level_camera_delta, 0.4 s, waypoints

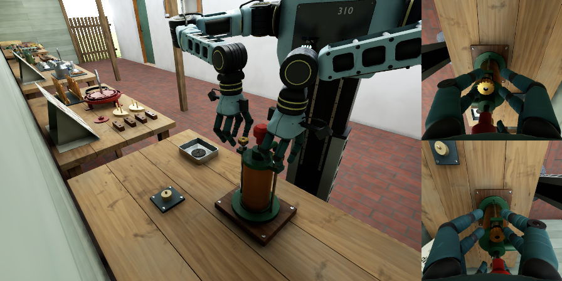R 54 322 559, 6 100 -5, 75 -1 67, 26, tips 19 -22 130, 19 21 130, -19 27 131, -19 -21 130. L 156 321 444, -4 100 6, -75 1 -66, 26, tips 19 22 130, 19 -20 130, -19 -27 131, -19 21 130. Base. Camera 566, -2 51 86, 100 4 0

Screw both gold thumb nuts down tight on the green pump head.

R519499514500500501505t500498501i500503501m500497501r500497501 L518501512500500501505t500501501i500496501m500504500r500504501 B500500501
